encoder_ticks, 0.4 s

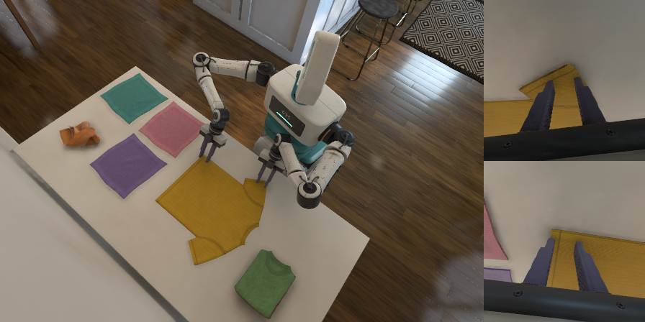R joints 86 55 -96 128 -123 73 -112, 464 -179 826, 46 9 -88, -20 98 0, 34. L joints 96 19 -107 141 -115 98 -38, 327 105 826, 45 15 -88, -33 94 0, 34. Torso joints 279. Base. Camera 868 413 2128, -36 -31 -88, -76 64 9
3021,2672,961,3507,643,2875,771,34,3146,2260,827,3647,734,3159,1619,34,279,0,0,2048

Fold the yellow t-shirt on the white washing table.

3015,2671,958,3505,635,2872,773,34,3140,2258,818,3645,724,3157,1621,34,279,0,0,2048
